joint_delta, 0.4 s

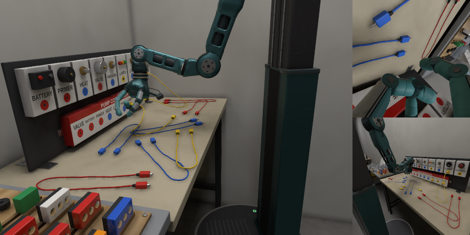R joints 4 12 97 8 -105 -67, 499 89 117, 32 68 -66, 28 60 75, 33, tips 0 27 114, 21 12 152, -20 12 153. Torso joints 763. Base. Camera 292 963 372, 3 -95 -30, -100 -1 -5

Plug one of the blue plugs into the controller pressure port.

R411608260468611394501t500500499i500500499m500500500 B500500500
